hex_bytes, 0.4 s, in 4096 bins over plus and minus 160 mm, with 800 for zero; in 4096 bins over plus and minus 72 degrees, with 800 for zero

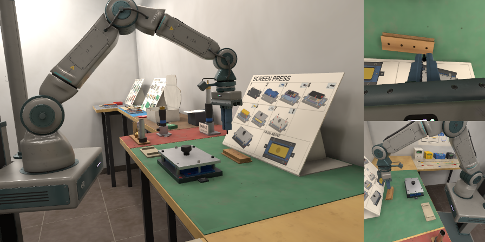R 143 182 980, 0 100 1, -48 -1 88, 7. Base. Camera 283, -1 16 99, 100 6 0

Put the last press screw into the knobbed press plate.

AB86F9711804808514FF3800800800
